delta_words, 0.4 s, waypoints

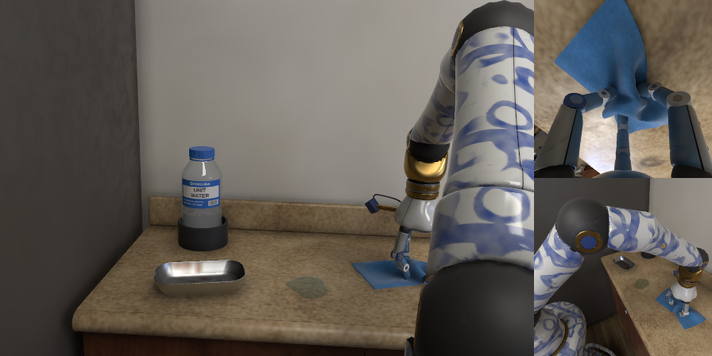R 296 384 834, 0 100 0, 83 0 56, 36, tips 0 -20 147, 27 16 146, -24 13 147. Camera 1250, 1 24 97, 100 -3 0

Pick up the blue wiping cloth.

R down 1 tipaway 0 close 13t500508500i495497501m506497500
